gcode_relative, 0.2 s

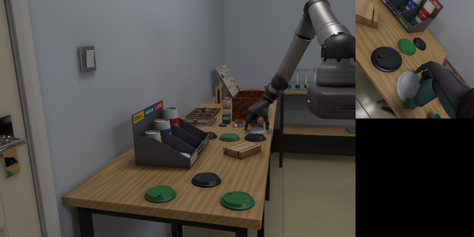R 354 -354 22, 0 0 -100, 94 35 0, 60, tips 15 -5 124, 15 98 125, 6 44 74, -10 40 66, -21 39 60. Base. Camera 229 1168 427, 31 -92 -22, -95 -31 -5

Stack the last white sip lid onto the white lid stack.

G91 G1 X-0.7 Y0.1 Z-0.2 A0.0 B0.0 C0.0 S60.7
